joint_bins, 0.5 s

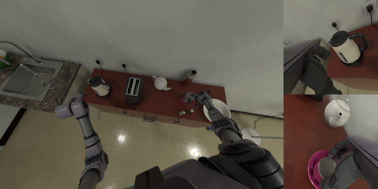R joints 0 38 50 88 -41 -75, 342 -553 62, 0 0 -100, 94 34 0, 47, tips 16 12 124, 23 75 125, 5 74 125, -12 43 56, -28 40 51. L joints 13 5 102 4 -78 1, 547 297 321, 0 0 -100, -100 0 0, 96, tips 15 12 123, 26 -105 124, 5 -106 125, -16 -106 122, -40 -102 103. Torso joints 766. Base. Camera 212 -20 1003, 34 -13 -93, -35 -94 0

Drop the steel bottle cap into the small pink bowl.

130 127 125 128 128 126 90 126 113 130 129 137 130 128 134 130 128 128 128 128 128 128 128 128 128 128 128 128 255 128 128 128 128 128 128 128 128 128 128 128 128 128 128 128 128 128 128 128
